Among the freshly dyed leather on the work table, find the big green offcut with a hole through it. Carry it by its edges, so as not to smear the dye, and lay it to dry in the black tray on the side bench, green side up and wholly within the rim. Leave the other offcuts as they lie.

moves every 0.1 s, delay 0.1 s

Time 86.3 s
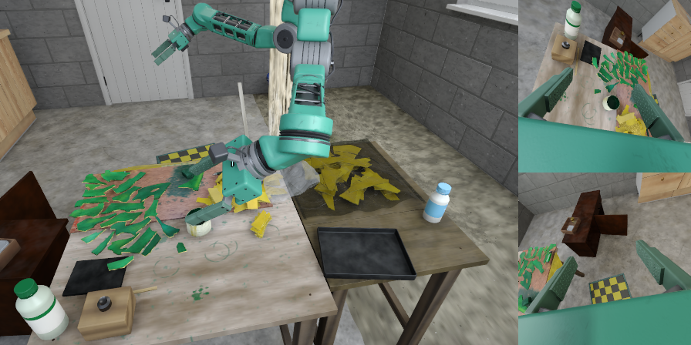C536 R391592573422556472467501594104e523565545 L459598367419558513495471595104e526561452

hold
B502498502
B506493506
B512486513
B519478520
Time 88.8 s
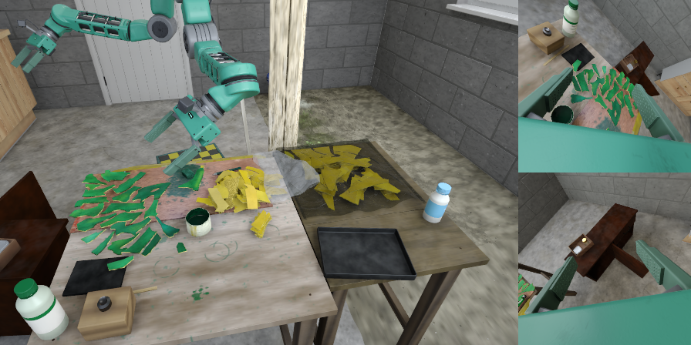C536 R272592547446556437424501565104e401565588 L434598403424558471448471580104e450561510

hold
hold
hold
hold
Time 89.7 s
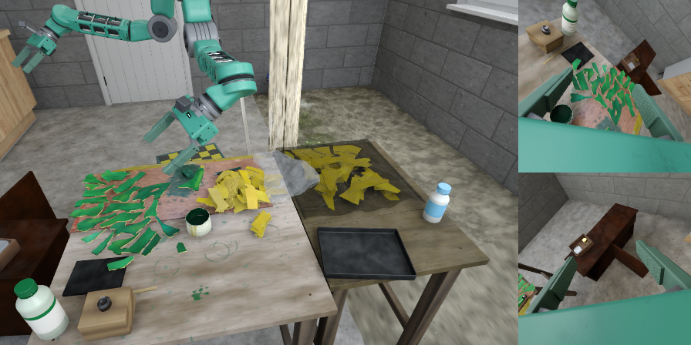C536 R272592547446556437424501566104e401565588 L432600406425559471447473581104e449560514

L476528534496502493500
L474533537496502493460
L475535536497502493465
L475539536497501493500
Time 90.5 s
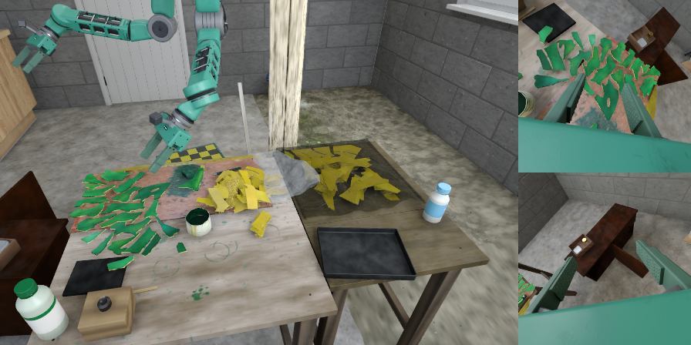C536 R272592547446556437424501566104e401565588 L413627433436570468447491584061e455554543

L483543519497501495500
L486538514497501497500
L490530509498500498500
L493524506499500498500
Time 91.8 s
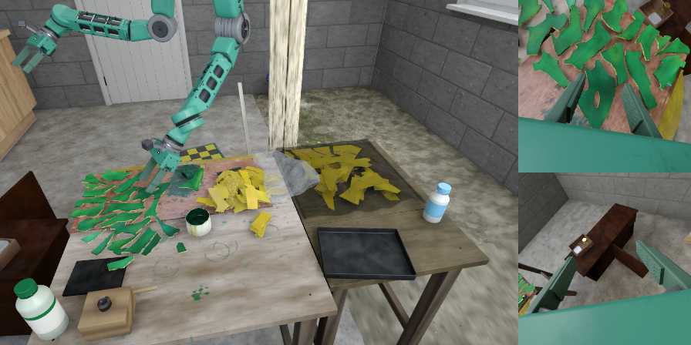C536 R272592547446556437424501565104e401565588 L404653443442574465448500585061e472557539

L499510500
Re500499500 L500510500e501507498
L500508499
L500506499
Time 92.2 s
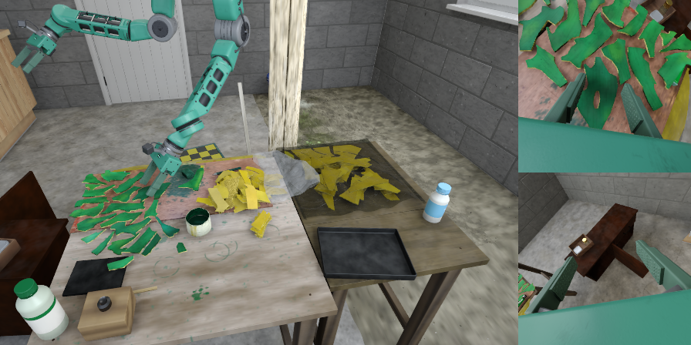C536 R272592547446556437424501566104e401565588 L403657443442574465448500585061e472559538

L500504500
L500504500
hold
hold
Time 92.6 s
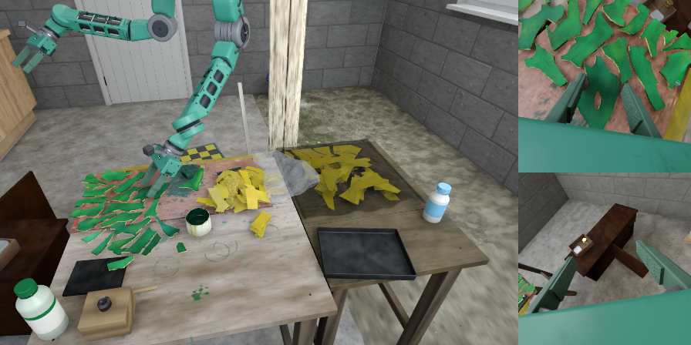C536 R272592547446556437424501566104e401565588 L403658443442574465448500585060e472560538

L500504500500499500490
hold
hold
hold
hold
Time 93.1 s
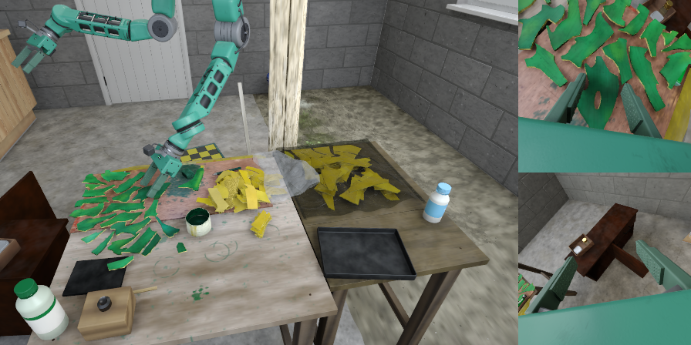C536 R272592547446556437424501565104e401565588 L403658443442573464448500585060e472560538

hold
L499504501500500499496
hold
hold
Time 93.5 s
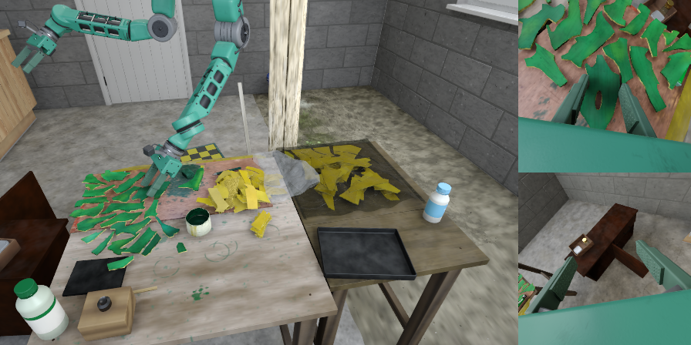C536 R272592547446556437424501565104e401565588 L403658443442573464448500585050e472560538

hold
L499501501501500500500
L499497501
L500490500
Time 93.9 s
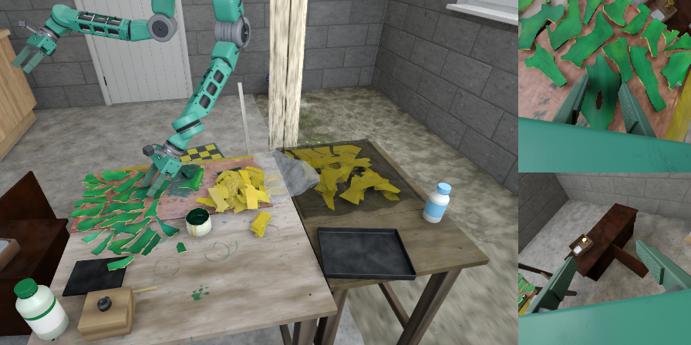C536 R272592547446556437424501565104e401565588 L403658443442574465448500585050e472560537

L502482498
L505476495500499500500
L508473494500498500500
L509476493500498500500
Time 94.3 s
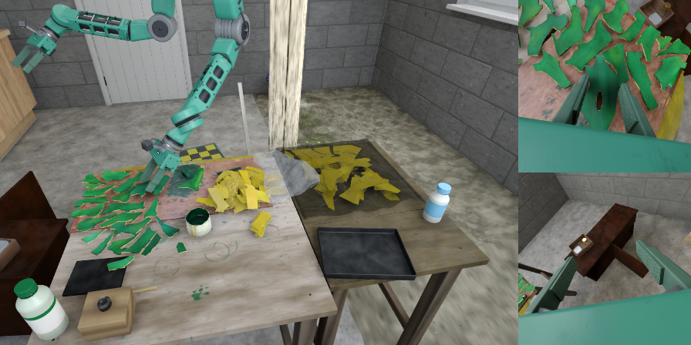C536 R272592547446556437424501565104e401565588 L404652442443574465448500585049e472558540

L508484494500498500500
L504492496
hold
hold
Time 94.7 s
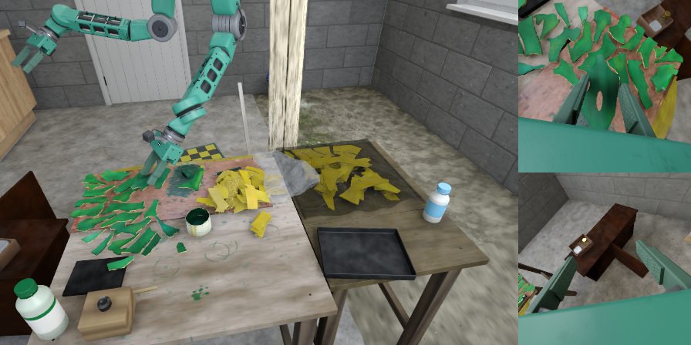C536 R272592547446556437424501565104e401565588 L407645440444574463445500584049e469555543

hold
L506493496499498501500
Re500499500 L513486490499496501500e486501510
L522481484499494500500
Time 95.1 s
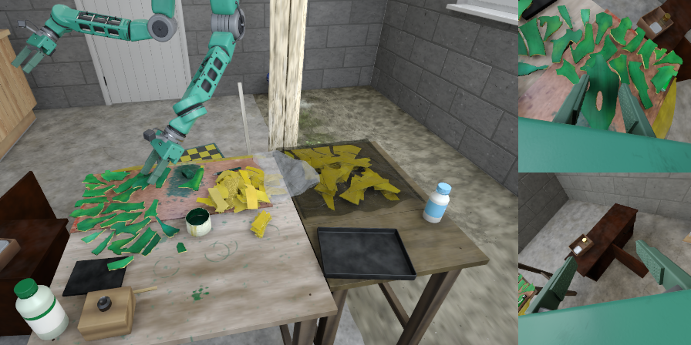C536 R272592547446556437424501565104e401565588 L408643439444573462444500583049e469555544

L529479478500492500500
L538479473500490500500
L545481469500488500500
L549483468500486500500
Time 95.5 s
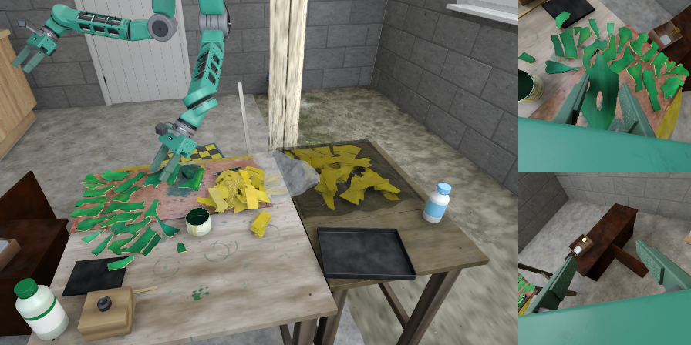C536 R272592547446556437424501565104e401564588 L421635429448573455434500575049e457555547

L551486468500485500500
L553488468500485500500
L554490469500484500500
L554491470499484500500
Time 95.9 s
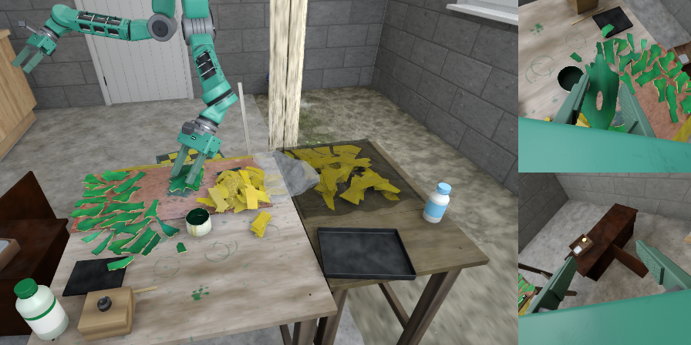C536 R272592547446556437424502565104e401564588 L442629416458573446420499561049e443558540

L554494472500484500500
L555494472500484499500
L556495472500484499500
L556496474499484500500
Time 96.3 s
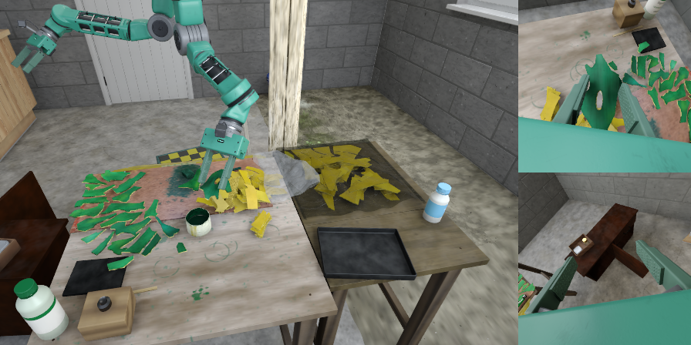C536 R272592547446556437424502565104e401564588 L464626405471572437409499541049e439563528

L557497475500483500500
L558498476500483500500
L559499477500483499500
L560500479499482499500
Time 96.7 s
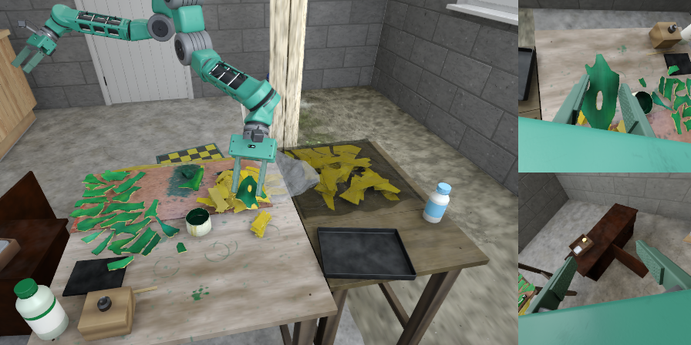C536 R272592547446556437424502565104e401564588 L487625394485572432402499520049e442567516

L560502480499481499500
L559503480500481500500
L559504481500481500500
L560506483500481499500
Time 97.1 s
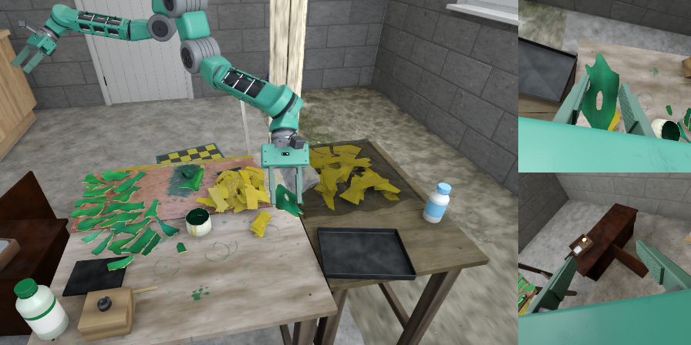C536 R272592547446556437424502565104e401564588 L512626386503571430400499495049e449570504

L560509485500480499500
L559511486500480499500
L556512487499481499500
L543512490500485499500
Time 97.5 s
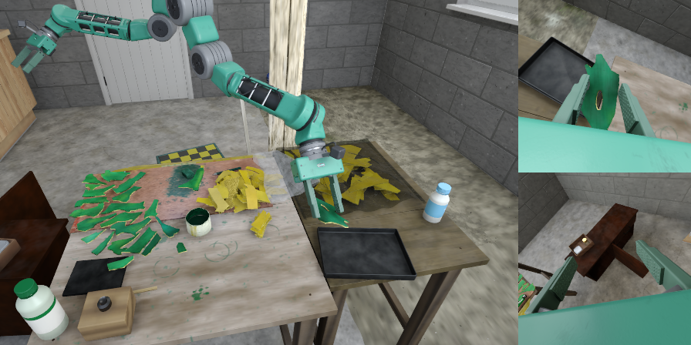C536 R272592547446556437424502565104e401564588 L536629380522571433405500468049e458571493

L528511494500489500500
L520510496500492500500
L519512497500493500500
L521511496500493499500
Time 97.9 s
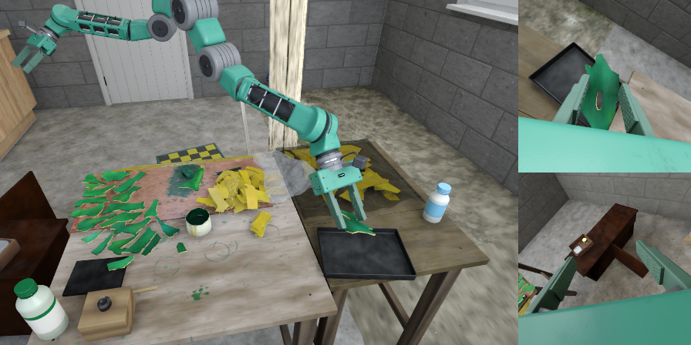C536 R272592547446556437424501565104e401564588 L548634377532571437411499454049e465570486

Re500501500 L521515496500492499500e514490485
L523522496500492500500
L521526496500492500500
L515527498
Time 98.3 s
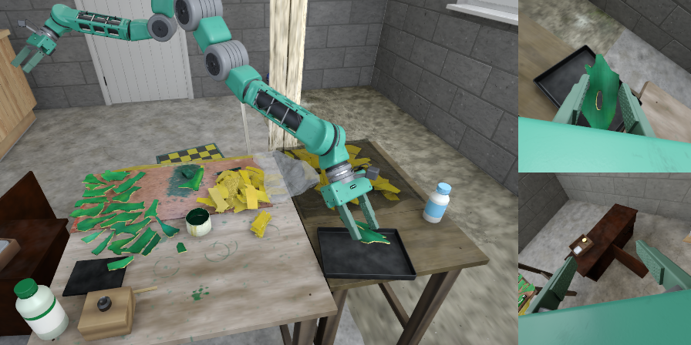C536 R272592547446556437424501565104e401565588 L557641375538571441416499445049e471567480

L507523500500497499500
L502519501
L500513501500499500500
hold
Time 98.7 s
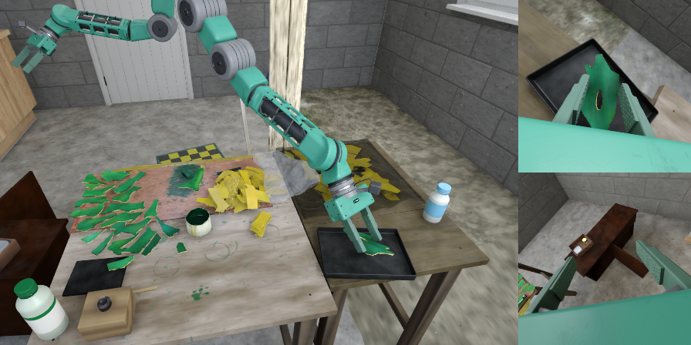C536 R272592547446556437424501565104e401565588 L560649375541571442419500442049e476565475

L500502500
hold
hold
L500504500
L500509500
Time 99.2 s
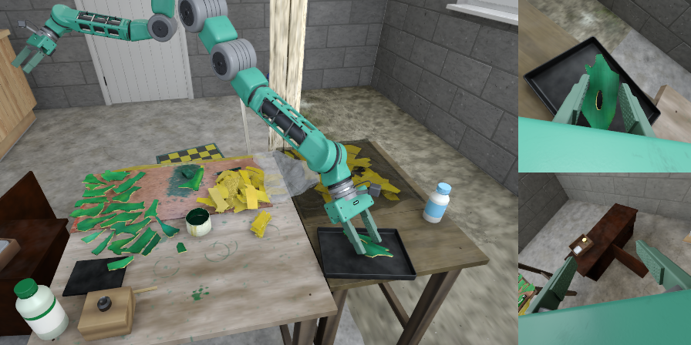C536 R272592547446556437424501565104e401565588 L560650375541571443419500441049e476565474

L499512500
L499512500
L500511500
L500509500
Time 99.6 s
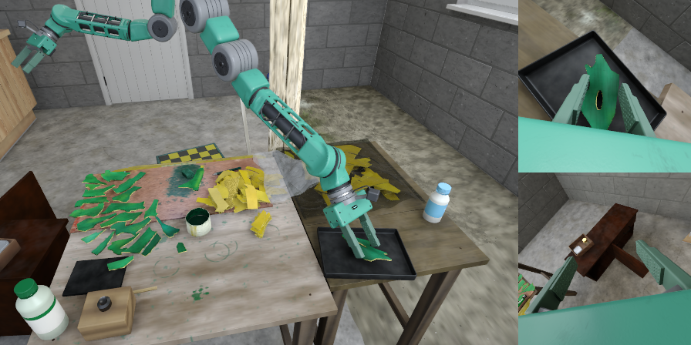C536 R272592547446556437424501565104e401565588 L560655375541571443419500441049e477565472

L500505500
L500503500
L500502500
hold
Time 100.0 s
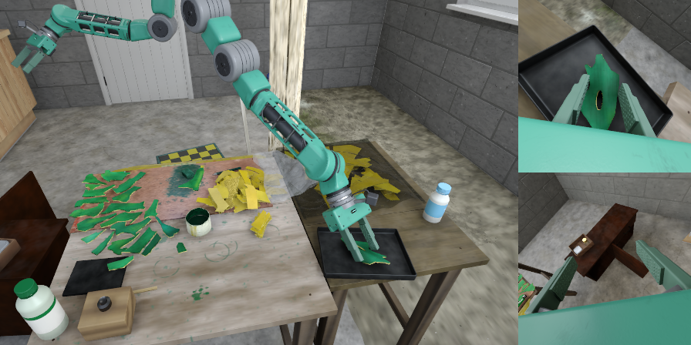C536 R272592547446556437424501565104e401565588 L560657375541571443419500441050e478565471

hold
L500500500500500500509
hold
hold
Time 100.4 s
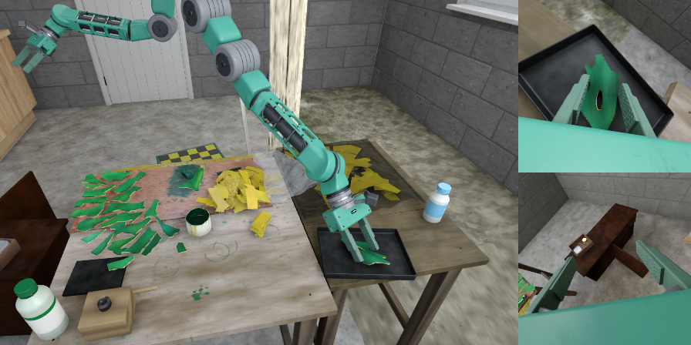C536 R272592547446556437424501565104e401565588 L560657375541571443419500441050e479565471

hold
hold
hold
L500499500
L500493500
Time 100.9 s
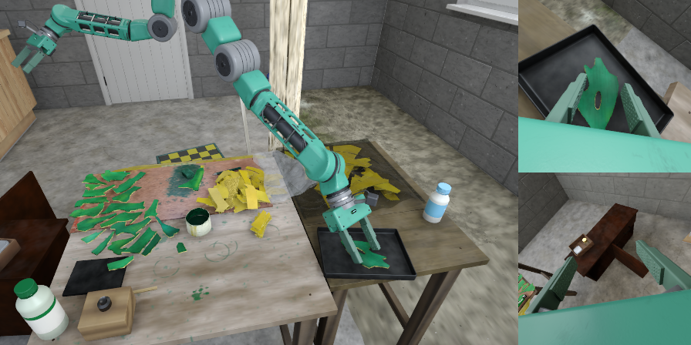C536 R272592547446556437424501565104e401565588 L560657375541571443419500441059e479565471

L499484501
L498474503
L496469505
L495464508
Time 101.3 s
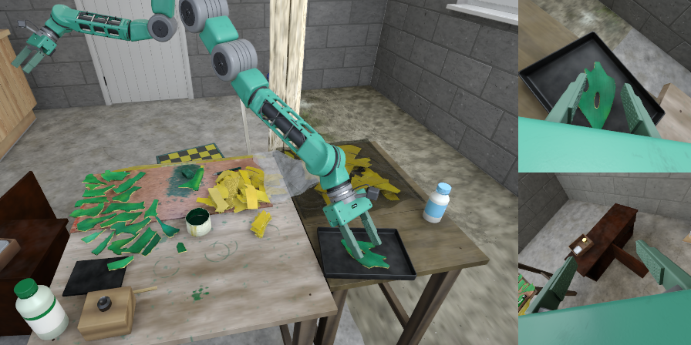C536 R272592547446556437424501566104e401565588 L560652376541571443419500441059e476565474

L493463510
L492464511
L492472511
L494481508
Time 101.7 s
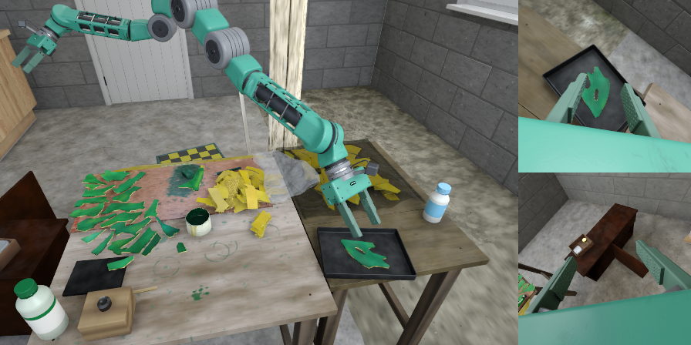C536 R272592547446556437424501566104e401565588 L557637379541571443419500441059e471557480

Re500501500 L497492504e499483501
hold
hold
hold
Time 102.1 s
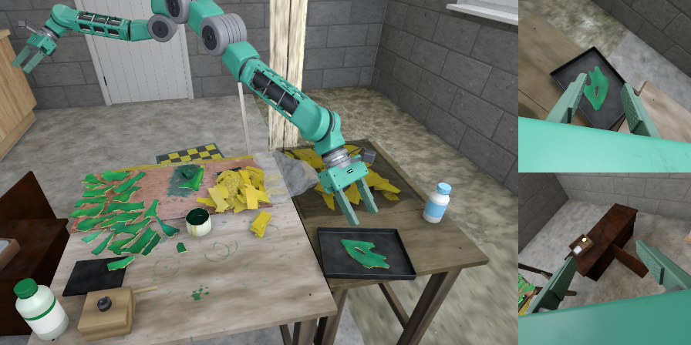C536 R272592547446556437424501565104e401565588 L556632382541571443419500441059e470550481

L500500500
hold
hold
hold
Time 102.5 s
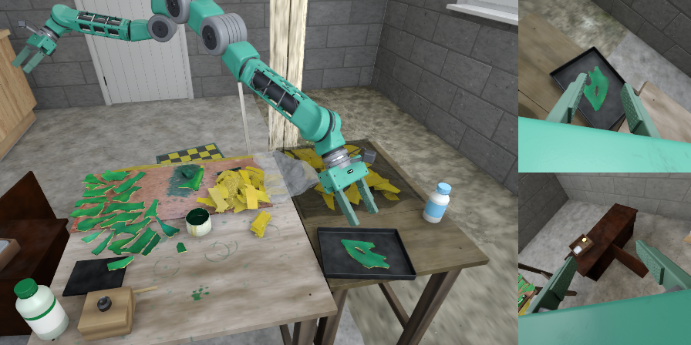C536 R272592547446556437424501565104e401565588 L556632382541571443419500441059e470550481

hold
hold
hold
hold
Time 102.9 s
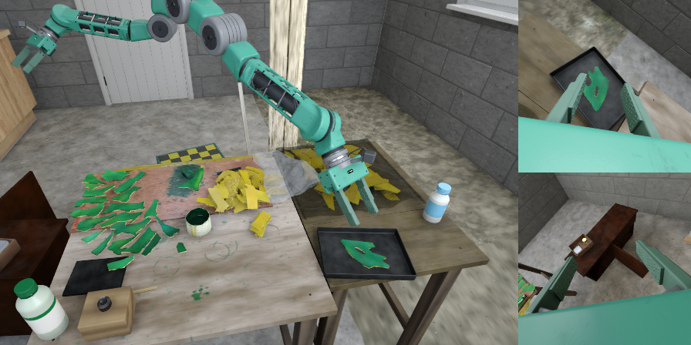C536 R272592547446556437424501565104e401565588 L556632382541571443419500441059e470550481

done
